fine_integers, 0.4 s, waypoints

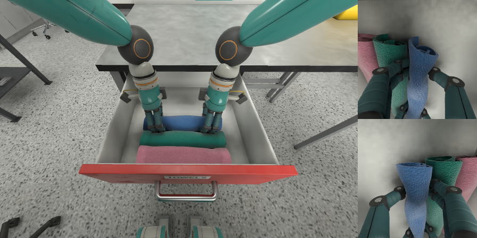R 398 -89 667, -20 10 -97, -98 0 20, 22, tips 0 -22 145, 12 18 146, -12 18 147. L 401 64 668, -21 -11 -97, 98 0 -21, 23, tips 0 22 146, 12 -18 146, -12 -18 147. Base. Head 0 56. Camera 179 0 1026, 56 0 -83, 0 -100 0
39755,-8939,66741,21412,-21692,-3288,2244,0,-2169,14482,1152,1756,14625,-1151,1814,14678,40123,6392,66815,-21489,-21665,3457,2286,0,2169,14555,1152,-1834,14628,-1151,-1821,14680,0,0,0,6,9777

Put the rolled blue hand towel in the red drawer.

39523,-8916,66704,21378,-21662,-3344,2240,0,-2139,14474,1152,1856,14625,-1152,1768,14672,39986,6446,66754,-21442,-21635,3498,2012,0,2055,14532,1151,-1581,14544,-1151,-1684,14609,-2,20,0,23,9765
